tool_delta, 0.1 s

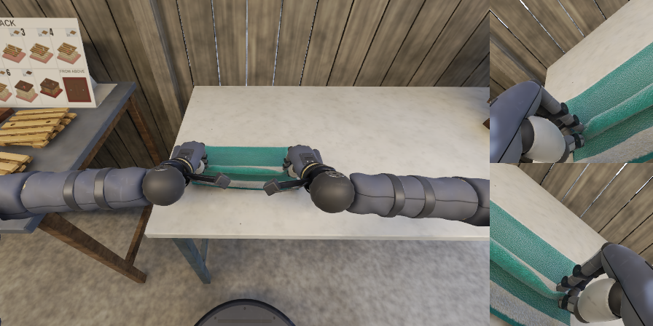R 126 446 368, -3 93 37, -5 -37 93, 0, tips 16 38 125, 26 52 126, 6 53 127, -10 43 56, -22 41 51. L -121 447 383, 3 93 37, -4 37 -93, 0, tips 15 -36 125, 22 -52 126, 4 -49 125, -12 -47 122, -27 -49 109. Base. Head 0 49. Camera 486, 0 75 66, 100 0 0

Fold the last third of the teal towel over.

R500498503500500500499t506545474i490476488m498477485r500500500l500500500 L500502503501501500500t506458477i497526487m502511493r500500500l500499500 B500500500
